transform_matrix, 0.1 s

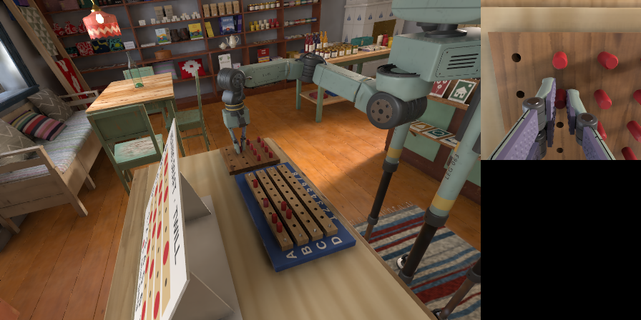R 698 -83 52, 0 0 -100, -94 -33 0, 11. Base. Camera 604 661 472, 11 -83 -54, -99 -6 -11
matrix: 0.330 -0.944 -0.002 0.698 -0.944 -0.330 0.000 -0.083 0.000 0.002 -1.000 0.052; gripper: 0.011
base: 0.000 0.000 0.000

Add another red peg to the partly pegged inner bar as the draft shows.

matrix: 0.330 -0.944 -0.001 0.698 -0.944 -0.330 -0.001 -0.083 0.000 0.001 -1.000 0.063; gripper: 0.000
